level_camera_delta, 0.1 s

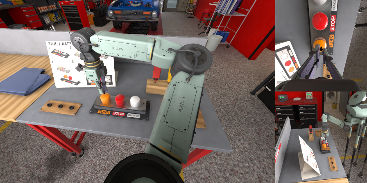R -185 380 393, 0 100 0, -14 0 -99, 8. Base. Head 8 45. Camera 510, 0 71 71, 100 0 0

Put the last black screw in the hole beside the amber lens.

R460510510501500501492 B500500500 E500500
